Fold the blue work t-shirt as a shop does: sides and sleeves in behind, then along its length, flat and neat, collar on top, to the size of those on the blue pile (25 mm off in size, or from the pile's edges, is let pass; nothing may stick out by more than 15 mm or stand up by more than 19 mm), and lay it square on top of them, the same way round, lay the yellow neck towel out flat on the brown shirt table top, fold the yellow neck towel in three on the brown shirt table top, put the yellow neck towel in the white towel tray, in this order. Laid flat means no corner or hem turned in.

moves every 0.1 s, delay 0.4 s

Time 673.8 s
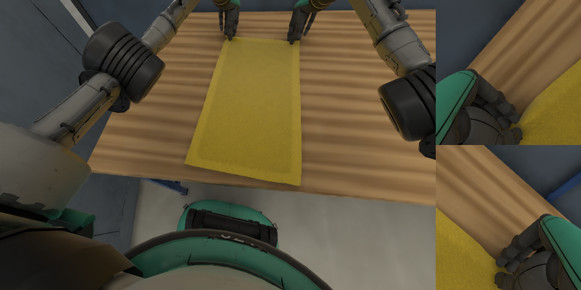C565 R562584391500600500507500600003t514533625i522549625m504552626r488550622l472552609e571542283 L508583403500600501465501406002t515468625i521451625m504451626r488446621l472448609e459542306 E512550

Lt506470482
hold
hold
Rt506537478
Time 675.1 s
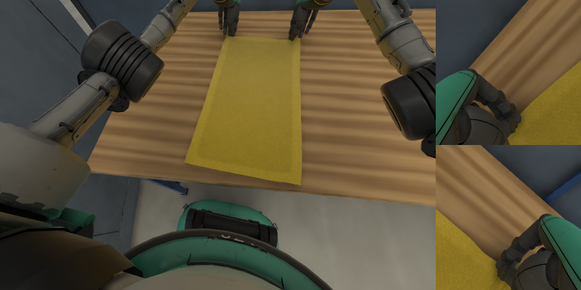C565 R562582391500600500507500600000t514543622i521548625m507550626r488547622l472549609e572542283 L508581403500600500465500406000t515454621i522450625m507453623r488453621l472451609e459541306 E512550

Rm498488493 Ll500496500
Rt505528484i497482491m497491494r499503501l499503501 Lt504476485i498517491m498505497r499493501l499494501
Rt502505497i499502500m498507500r498516502l497515503 L500499499t501499498i500496500m497490502r499484502l498484502
R500499499t502475503i500528502m500532503r499532501l498529502 Lt499528503i501476502m498469504r500475501l499476502
R500498498t502462504i502534501m500532503r500530500l502529500 L499499498500499500500t499541503i502469502m498464504r500473500l502473499
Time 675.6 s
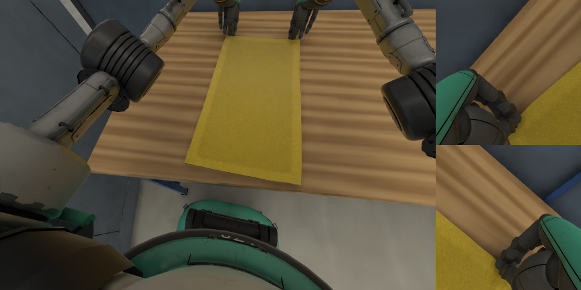C565 R562582391500600500507500600000t515544622i522549625m507549625r488547622l472549609e572542283 L508581403500600500465500406000t515454621i522450625m507453623r488451621l472450609e459541306 E512550

R500498497t501465503i500526500m501526500r501519499l502523498 L499498498t499537503i501475501m499475501r501482499l502480498
Rt500481500i499515498m501512498r501511498l502512498 L499498498t500519500i500484498m500487498r500488499l501487498
R500499497m501506498r501506499l501506498 L499498497l500494499
R500498497l501503499 L499498497i499496499
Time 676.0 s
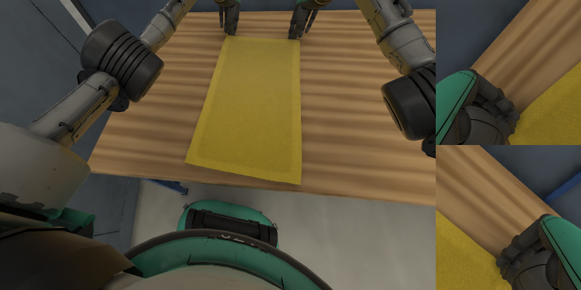C565 R562582391500600500507500600014t515536623i522562627m503566627r486569624l469570612e572542282 L508581403500600500465500406015t515465622i522437627m504434627r487431623l470429612e458542306 E512550

R500498497l501502499 L499497498
R499497498 L499497498500499500500
R499497498 L499498497t501499501i500501500m500501500
R500498498
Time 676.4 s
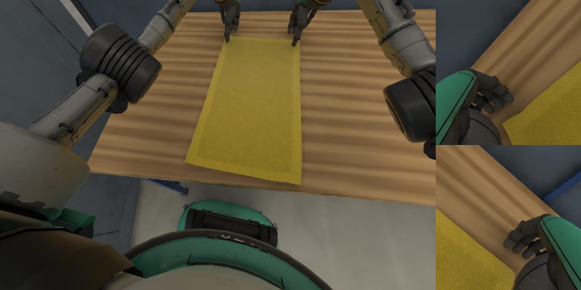C565 R562581389500600500507500600061t515509624i521584625m504585625r487585622l472586610e574543282 L508580402500600500466500406063t514493624i522415626m504414626r487415622l472412609e457543306 E512550

R501499498 L500498498
R500499498
L500499499
R500499499
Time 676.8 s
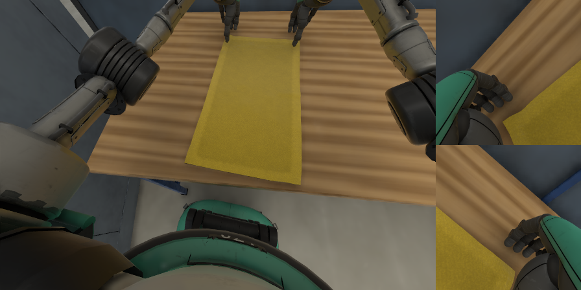C565 R562580389500600500507500600062t515508624i521585625m504585625r488585622l473588609e575543281 L507579401500600501467501406063t515493624i521414626m504414625r487415622l472412609e455544306 E512550

R500499500
hold
hold
hold
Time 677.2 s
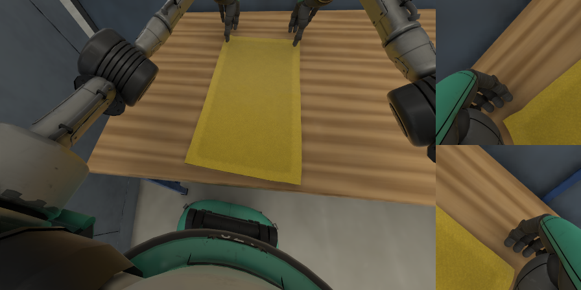C565 R562580388500600500507500600062t515508624i521585625m504585625r488585622l473588609e575544281 L507579400500600500467500406062t515492625i521415626m504415625r487415622l472412609e455544306 E512550

hold
R500499499 L500499499
hold
L500499499
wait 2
R499500499t500498500i500502500m500502500r500503500l500501500 L500500499t500502500i500498500m500498500r500497500l501499500
R499501498499500500500 L500501498499499500500e497498501
